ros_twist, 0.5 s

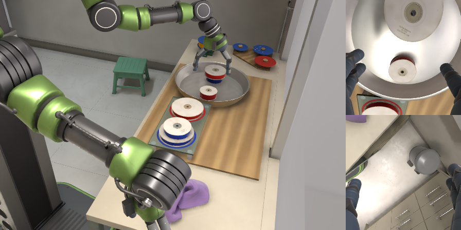R 646 -184 134, 10 -1 -100, 91 -41 9, 126, tips 0 -75 146, 12 74 147, -12 74 147. L 451 576 107, 0 -1 -100, 96 26 0, 115, tips 0 66 145, 12 -65 146, -12 -66 147. Base. Camera 868 -524 779, -37 70 -62, 87 49 4

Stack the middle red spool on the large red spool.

right_twist: {linear: {x: 0.000, y: 0.001, z: 0.000}, angular: {x: 0.00, y: 0.00, z: 0.00}}
right_gripper: {position: 0.126}
right_thumb: {thumb_x: 0.000, thumb_y: 0.000, thumb_z: 0.000}
right_index: {index_x: 0.000, index_y: 0.000, index_z: 0.000}
right_middle: {middle_x: 0.000, middle_y: 0.000, middle_z: 0.000}
left_twist: {linear: {x: -0.011, y: 0.098, z: -0.019}, angular: {x: 0.00, y: 0.00, z: 0.21}}
left_gripper: {position: 0.115}
left_thumb: {thumb_x: 0.000, thumb_y: 0.000, thumb_z: 0.000}
left_index: {index_x: 0.000, index_y: 0.000, index_z: 0.000}
left_middle: {middle_x: 0.000, middle_y: 0.000, middle_z: 0.000}
cmd_vel: {linear: {x: 0.000, y: 0.000}, angular: {z: 0.000}}
